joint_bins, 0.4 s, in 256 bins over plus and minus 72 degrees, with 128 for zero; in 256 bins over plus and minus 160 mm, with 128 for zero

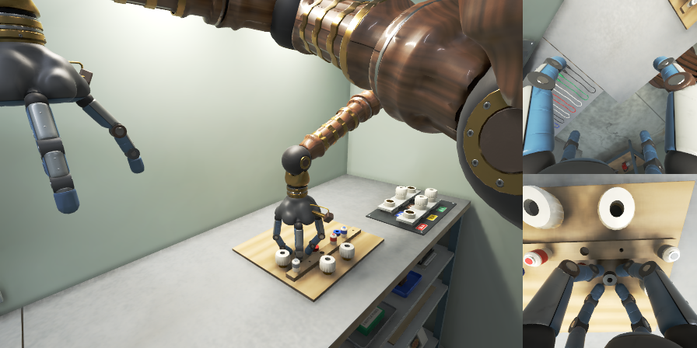R joints 30 95 -115 111 86 -65 35, 591 -73 27, -1 0 -100, 71 71 -1, 36, tips 0 -28 179, 28 1 179, 0 28 178, -28 0 178. L joints -31 109 78 108 -112 -95 10, 578 454 391, 0 0 -100, 0 -100 0, 195, tips 0 110 179, 110 0 179, 0 -110 179, -110 0 179. Torso joints 314. Base. Camera 95 468 501, 74 -61 -30, -65 -76 -5

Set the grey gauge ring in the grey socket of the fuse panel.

128 128 128 128 128 128 128 9 128 136 128 120 128 128 128 121 128 135 128 128 128 128 128 128 128 128 128 255 128 128 128 128 128 128 128 128 128 128 128 128 128 128 128 128
